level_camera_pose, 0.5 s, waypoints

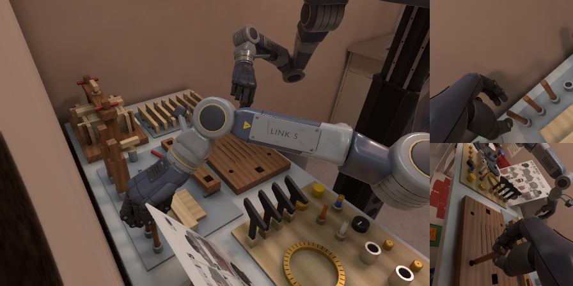R 91 427 776, -18 96 -20, 10 -19 -98, 2, tips 15 37 124, 24 54 125, 6 55 125, -10 42 56, -22 42 51. L -125 423 338, -9 100 -4, 90 10 42, 29, tips 15 -25 124, 24 -69 125, 6 -69 125, -10 -40 66, -21 -39 60. Base. Camera 549, 0 59 81, 100 0 0
R523607444482596480510481402002t500500500i500500500m500500500r500500500l500500500 L469606334491600496590510542029t500500500i500500500m500500500r500500500l500500500 B500500500

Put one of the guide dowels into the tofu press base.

R523607444485597482509483402000t500511496i499494497m500494497r500501500l501500501 L469606335491600496590510542030m500501500l500500499
